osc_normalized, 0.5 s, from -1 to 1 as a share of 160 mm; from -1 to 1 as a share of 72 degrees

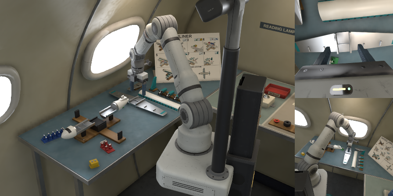R 489 -388 83, 0 -1 -100, -95 31 -1, 76. Base. Camera -248 1312 1080, 32 -81 -49, -93 -37 0

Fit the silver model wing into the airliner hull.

[0.023, 0.028, -0.294, 0.009, 0.005, 0.000, -0.38, 0.000, 0.000, 0.000]
